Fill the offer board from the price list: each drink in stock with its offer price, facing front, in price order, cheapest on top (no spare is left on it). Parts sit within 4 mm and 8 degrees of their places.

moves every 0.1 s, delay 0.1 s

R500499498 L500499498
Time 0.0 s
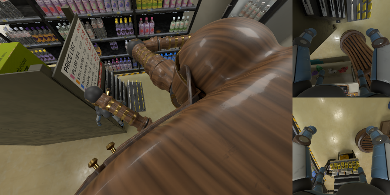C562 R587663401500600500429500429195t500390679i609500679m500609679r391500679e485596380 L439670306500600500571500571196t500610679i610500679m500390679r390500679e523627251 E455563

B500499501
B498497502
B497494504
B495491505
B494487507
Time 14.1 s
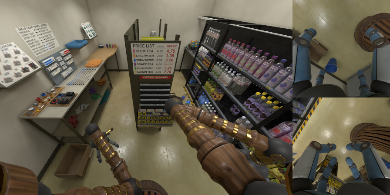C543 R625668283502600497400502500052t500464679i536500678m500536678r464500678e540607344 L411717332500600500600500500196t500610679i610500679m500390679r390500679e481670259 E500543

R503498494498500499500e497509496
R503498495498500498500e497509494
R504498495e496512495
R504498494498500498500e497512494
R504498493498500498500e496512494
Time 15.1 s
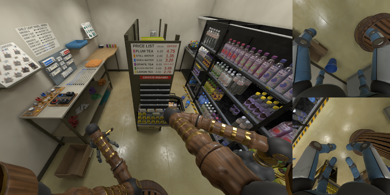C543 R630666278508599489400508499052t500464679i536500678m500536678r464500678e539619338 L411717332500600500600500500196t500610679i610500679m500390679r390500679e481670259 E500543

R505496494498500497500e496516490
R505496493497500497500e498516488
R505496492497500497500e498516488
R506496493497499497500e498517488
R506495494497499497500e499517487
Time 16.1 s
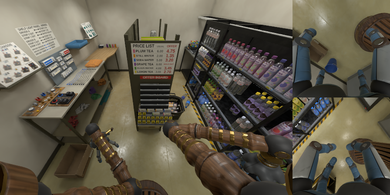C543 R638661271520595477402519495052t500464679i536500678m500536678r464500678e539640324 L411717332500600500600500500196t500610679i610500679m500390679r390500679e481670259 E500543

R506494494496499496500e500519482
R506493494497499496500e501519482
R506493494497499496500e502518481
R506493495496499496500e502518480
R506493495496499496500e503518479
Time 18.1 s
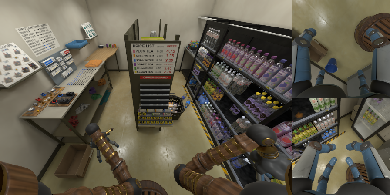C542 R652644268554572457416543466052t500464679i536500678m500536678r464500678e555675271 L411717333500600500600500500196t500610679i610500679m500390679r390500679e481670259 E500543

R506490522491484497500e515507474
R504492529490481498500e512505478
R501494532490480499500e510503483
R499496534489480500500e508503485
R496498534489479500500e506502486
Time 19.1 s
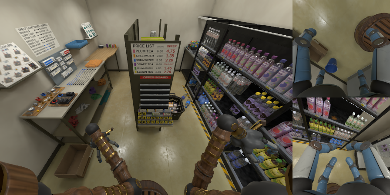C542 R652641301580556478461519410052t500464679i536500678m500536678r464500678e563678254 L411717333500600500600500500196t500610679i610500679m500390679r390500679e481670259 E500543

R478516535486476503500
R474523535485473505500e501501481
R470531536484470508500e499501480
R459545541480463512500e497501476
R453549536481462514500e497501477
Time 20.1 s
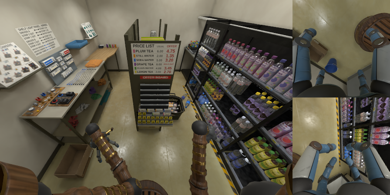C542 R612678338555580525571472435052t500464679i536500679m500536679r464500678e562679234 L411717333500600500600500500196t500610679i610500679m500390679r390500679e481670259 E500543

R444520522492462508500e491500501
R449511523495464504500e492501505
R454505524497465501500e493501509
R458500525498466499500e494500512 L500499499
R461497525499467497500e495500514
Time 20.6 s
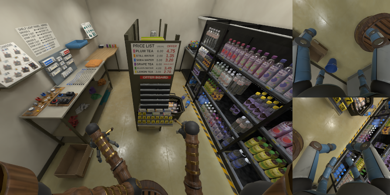C542 R581688351524589539596473501052t500464679i536500679m500536679r464500678e558679234 L411717333500600500600500500196t500610679i610500679m500390679r390500679e481670259 E500543

R463495525501468495500e496500514
R465495523502468494500e498501513
R465494522503468493500e499500513
R466493521503469492500e499500513
R467493519504470492500e500500513
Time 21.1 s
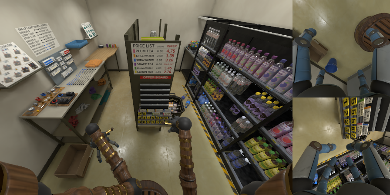C542 R560687365507587548575464555052t500464679i536500679m500536679r464500678e556679241 L411717332500600500600500500196t500610679i610500679m500390679r390500679e481670259 E500543

R467493517504470492500e501500512
R467493516505470491500e502500512
R468494514506470490500e503499511
R469495512506470490500e503499510
R470495511506471490500
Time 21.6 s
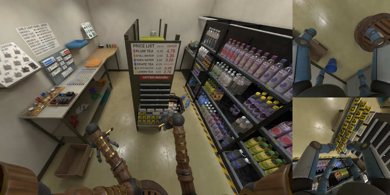C542 R539683375491583555521448583052t500464679i536500679m500536679r464500678e557679249 L411717332500600500600500500196t500610679i610500679m500390679r390500679e481669259 E500543

R471496509506472490500
R470497507507472490500
R473498506507472489500
R473499504507472489500e507499509
R474500503508473489500e509499508
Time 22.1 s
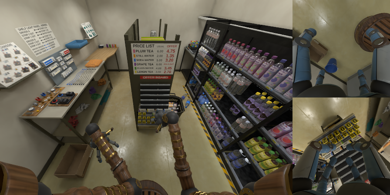C542 R525682380479580556471440575052t500464679i536500679m500536679r464500678e559678253 L411717332500600500600500500196t500610679i610500679m500390679r390500679e481670259 E500543

R473502501509470488500e511500508
R469504500510467486500e512499508
R472505498509469487500e511499507
R477506496508473489500e510498506
R479506495508474489500e512499506
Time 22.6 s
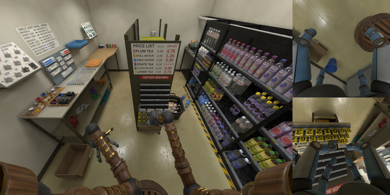C542 R511684381469578554428443541052t500464679i536500679m500536679r464500678e563678256 L411717332500600500600500500196t500610679i610500679m500390679r390500679e481670259 E500543

R481506494509475488500e515498507
R482507492509475486500e518498508
R485509491510474484500e522497510
R488509490510473482500
R492508490510475481500
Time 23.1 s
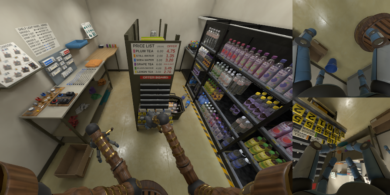C542 R500688378464578550408463491052t500464679i536500679m500536679r464500678e571677260 L411717332500600500600500500196t500610679i610500679m500390679r390500679e481670259 E500543

R496507489509478482500
R499506490509481483500
R501505491508483483500
R502504492508484483500
R503504492507485484500
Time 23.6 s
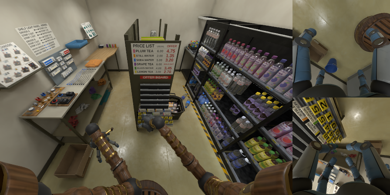C542 R498692373471581551413500451052t500464679i536500679m500536679r464500678e586673268 L411717332500600500600500500196t500610679i610500679m500390679r390500679e481670259 E500543

R504504493507486485500
R505503494507487485500e518489514
R506503494507487485500e517489514
R505503493506487486500e518488515
R506503493506487486500e518487516
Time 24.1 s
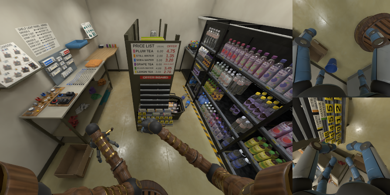C542 R501695370481581556434532432052t500464679i536500679m500536679r464500678e598667276 L411717332500600500600500500196t500610679i610500679m500390679r390500679e481670259 E500543

R507502494506488486500e517486516
R508503494506488486500e516486515
R508503494506488486500
R508503494505489487500
R508502495505490487500
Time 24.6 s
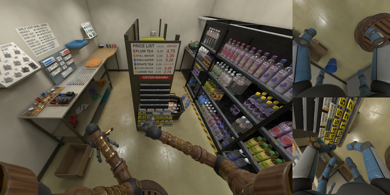C542 R506696367489577563466557425052t500464679i536500679m500536679r464500678e609657285 L411717332500600500600500500196t500610679i610500679m500390679r390500679e481670259 E500543

R509502495505490487500
R509502495505489488500e513486512
R509502495504490488500e512487510
R510501496504491488500e510486511
R509501496504491488500e510486512
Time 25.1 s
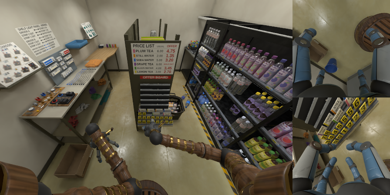C543 R510698365494573568492567426052t500464679i536500679m500536679r464500678e615651291 L411717332500600500600500500196t500610679i610500679m500390679r390500679e481670259 E500543

R510502496504491489500
R510501496504491489500
R509501497504492490500
R509501497503492490500
R510500497503493490500e507488509
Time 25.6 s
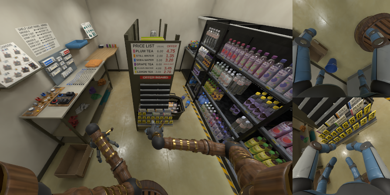C543 R516699364497568573521572434052t500464679i536500679m500536679r464500678e622641298 L411717332500600500600500500196t500610679i610500679m500390679r390500679e481670259 E500543

R509500497503493491500e507489507
R508500497503493491500e506489507
R509499497503494491500
R509499497502494492500
R508500498502494492500
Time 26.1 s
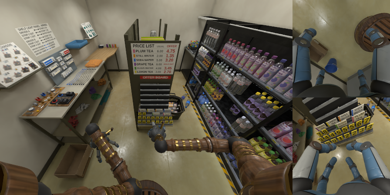C542 R521699363498565576540570441052t500464679i536500679m500536679r464500678e625636301 L411717332500600500600500500196t500610679i610500679m500390679r390500679e481670259 E500543

R507500498502495493500
R508499498502495493500
R507499498502495493500
R507499498502496494500
R506499498502497494500
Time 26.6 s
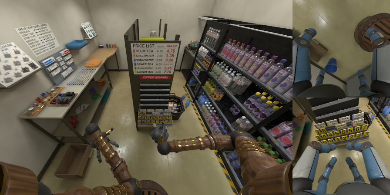C543 R526699362499562579555566449052t500464679i536500679m500536679r464500678e627629306 L411717332500600500600500500196t500610679i610500679m500390679r390500679e481670259 E500543

R506498499502496495500e502494502
R505499499502496495500
R505499498501497496500
R504499499501498496500
R503499499501498496500
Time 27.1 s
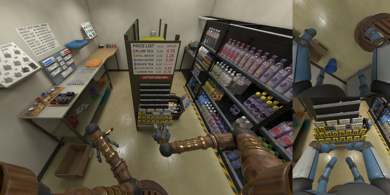C543 R530698362499559581565562456052t500464679i536500679m500536679r464500678e629625308 L411717332500600500600500500196t500610679i610500679m500390679r390500679e481669259 E500543

R503499499501498497500
R503499498501498497500
R502499498501498498500
R501499499501499498500
R501499499
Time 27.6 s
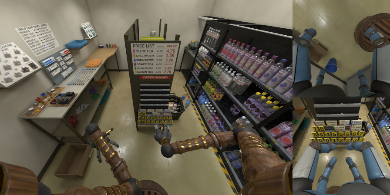C543 R532698362499558582570559459052t500464679i536500679m500536679r464500678e630623309 L411717332500600500600500500196t500610679i610500679m500390679r390500679e481670259 E500543

R500499499500499499500
hold
hold
R494501503502500500500
R488504507503500500500
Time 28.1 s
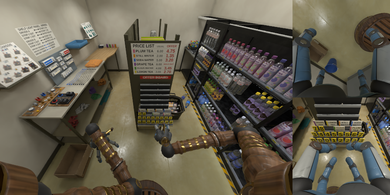C543 R532698362499557582571558460052t500464679i536500679m500536679r464500678e629623310 L411717332500600500600500500196t500610679i610500679m500390679r390500679e481669259 E500543

R481507513504500500500
R475509518504500500500e476518507
R472511521504500500500
R470511522504500500500
R470511522504500500500
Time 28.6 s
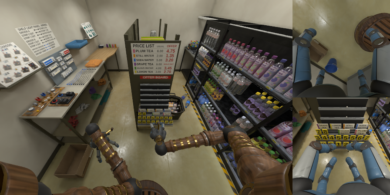C543 R520703372499551586571561464052t500464679i536500679m500536679r464500678e616631314 L411717332500600500600500500196t500610679i610500679m500390679r390500679e481669259 E500543

R470512522504500500500
R470513523504500500500
R471513523504500500500
R471513523504499500500
R472514523504499501500e469512503
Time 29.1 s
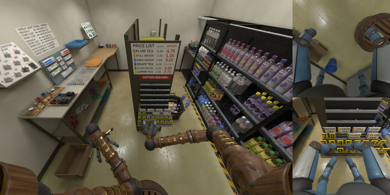C543 R506709384501546589571562467052t500464679i536500679m500536679r464500678e601637318 L411717332500600500600500500196t500610679i610500679m500390679r390500679e481669259 E500543

R476514521504500501500
R480513518504500500500
R487510514504499500500
R493508508503499501500
R498503503
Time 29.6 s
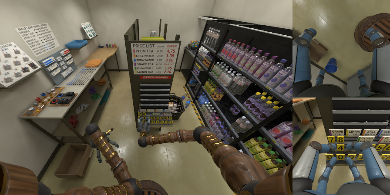C543 R494717395501539592571565472052t500464679i536500679m500536679r464500678e586643320 L411717332500600500600500500196t500610679i610500679m500390679r390500679e482669258 E500543

R501500500501500500500
hold
R500499499
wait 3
R500499500
hold
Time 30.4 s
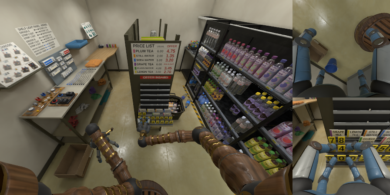C543 R494718396500537593571565473052t500464679i536500679m500536679r464500678e585643319 L411717332500600500600500500196t500610679i610500679m500390679r390500679e481669258 E500543

hold
hold
R501503505
R501506510
R501506510500499500500
R500504506t500504499i498500500m500498500r502500500
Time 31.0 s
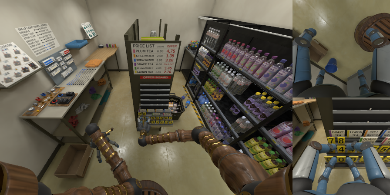C543 R494719399500537593571566473052t500464679i536500679m500536679r464500678e584643320 L411717332500600500600500500196t500610679i610500679m500390679r390500679e481669259 E500543

R501502503t500503499
Rt500505498i494500498m500494498r506500498
R501500499t500507497i489500496m500489496r510500496
R500501499t500504499i494500498m500494498r506500498
Rt500503500i496500499m499494498r506501498
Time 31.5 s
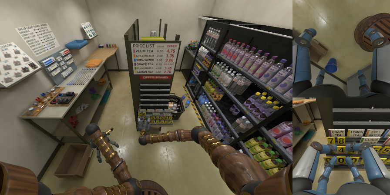C543 R494721401500537593571565474043t500470677i530500677m501532678r468499678e584643320 L411717332500600500600500500196t500610679i610500679m500390679r390500679e481669259 E500543

R500500498501500500500t500501499i498500499m498494497r506502497
R500498497503500500500t500502499i497500499m497493497r507502497
R500495496505500500500t500502498i496500498m497492496r508503496
R500491496505500500500t500502499i496500498m497491496r509503496
R500486496504500500500t500503499i496500498m497491496r510504496
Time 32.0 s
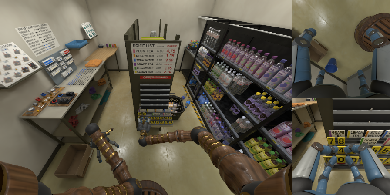C543 R494720400499533594571567477036t500474675i524500675m503530677r470496677e583644319 L411717332500600500600500500196t500610679i610500679m500390679r390500679e481669258 E500543

R501478498m496491496
R502471500502500500500
R505462503
R509456506
R515453511
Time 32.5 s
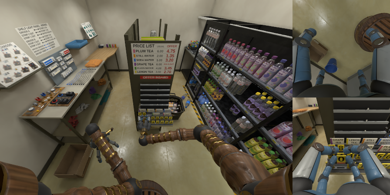C543 R495707400499530595571567479033t500476675i521500673m505529676r471495676e588640322 L411717332500600500600500500196t500610679i610500679m500390679r390500679e481669258 E500543

R519454514501500500500
R522456518502500500500
R526460521
R529463523
R531467525502501500500
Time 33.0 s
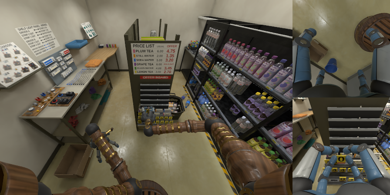C543 R506683409499529596571568480033t500476675i521500673m505529676r472495676e602626327 L411717332500600500600500500196t500610679i610500679m500390679r390500679e481669258 E500543

R533471527
R534474528501500500500
R535476530e526478496
R536480532501500500500
R536483533
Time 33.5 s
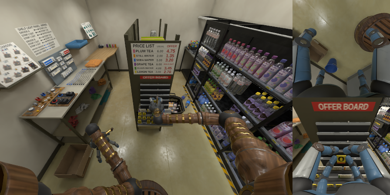C543 R524668424500527596571568481033t500476675i521500673m505529676r472495676e617613326 L411717332500600500600500500196t500610679i610500679m500390679r390500679e481669258 E500543

R535486534501500500500
R535490535501500500500
R534494535501499500500
R533499536501499500500
R530503536501500500500
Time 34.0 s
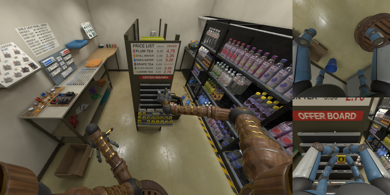C543 R543662444500525597571568482033t500476675i521500673m505529676r472495676e625604325 L411717332500600500600500500196t500610679i610500679m500390679r390500679e481669258 E500543

R521507530501500500500
R512510523
R505510515501500500500
R500507508
R498503502
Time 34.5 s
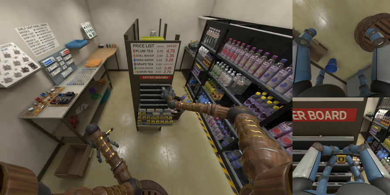C543 R554666459500524597571569483033t500476675i521500673m505529676r472495676e623604326 L411717332500600500600500500196t500610679i610500679m500390679r390500679e481669258 E500543

hold
hold
hold
hold
R497500499
hold
